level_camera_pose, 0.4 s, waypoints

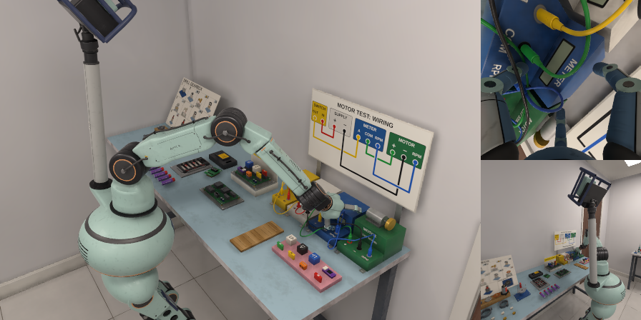R 357 900 1230, 56 65 52, 48 -76 43, 111, tips 0 -64 147, 55 32 147, -55 31 147. Base. Camera 998, -1 48 88, 100 2 0
R589725557556565552548424543111t500500500i500500500m500500500 B500500500

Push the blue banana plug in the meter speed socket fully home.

R591725558556565552548424543111i501500500
